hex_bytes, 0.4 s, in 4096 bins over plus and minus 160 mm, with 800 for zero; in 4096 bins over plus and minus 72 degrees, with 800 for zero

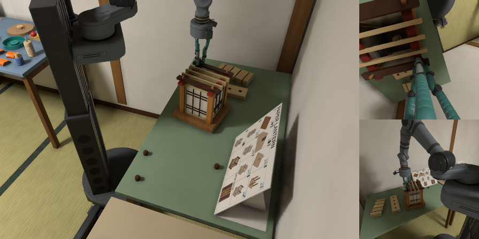R 100 745 1208, 0 100 0, -100 0 3, 21. Base. Camera 999, 0 69 73, 100 0 0

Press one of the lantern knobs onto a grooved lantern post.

8028027C18057FF802BEE800800800
